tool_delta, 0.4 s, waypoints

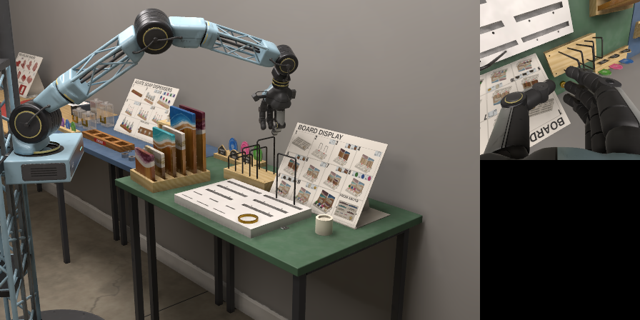R 121 546 2220, -11 94 33, -31 -35 89, 16, tips 0 -21 175, 30 18 178, 0 19 178, -30 18 178. Base. Camera 812, 0 29 96, 100 0 0

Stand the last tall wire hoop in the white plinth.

R486564552501515460499t500500500i500500500m500500500r500500500 B500500500
